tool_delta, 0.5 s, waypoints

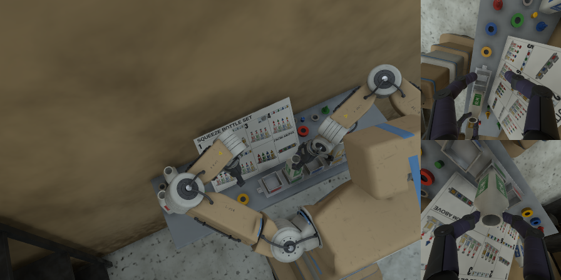R 169 1320 545, -32 94 13, -37 0 -93, 30, tips 0 -23 145, 0 24 146. L -74 1228 452, 1 100 0, -64 0 77, 45, tips 0 31 146, 0 -31 146. Base. Camera 2286, -11 89 44, 99 13 0

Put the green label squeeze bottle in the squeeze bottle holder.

R504500509500500500504t500496500i500503500 L500500500500500500501i500500500 B500500500
